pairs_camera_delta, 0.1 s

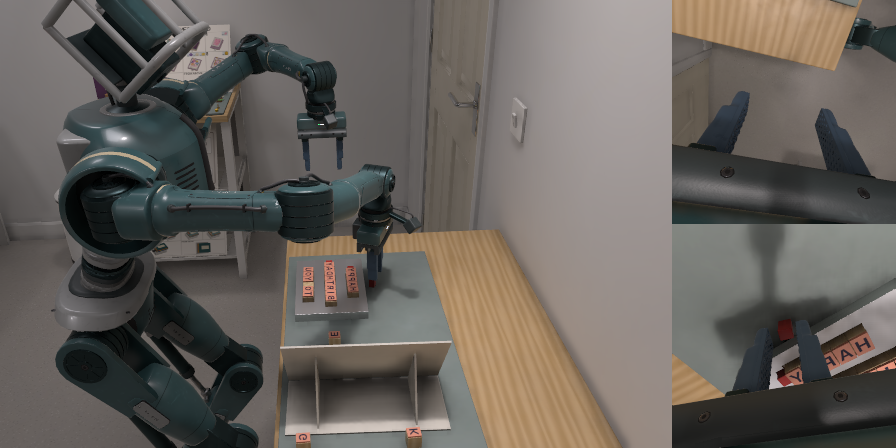R 83 98 1282, 2 88 48, -33 46 -82, 24. L -29 -142 1427, 3 88 48, -100 5 -2, 64. Base. Camera 751, -3 -88 -48

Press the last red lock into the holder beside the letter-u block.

R: position x=+0 y=+11 z=+5 rotation rx=+0.0 ry=+0.0 rz=-0.1 | L: position x=+0 y=+0 z=+0 rotation rx=+0.0 ry=+0.1 rz=+0.0 | base forward=+0 left=+0 turn_left=+0.0
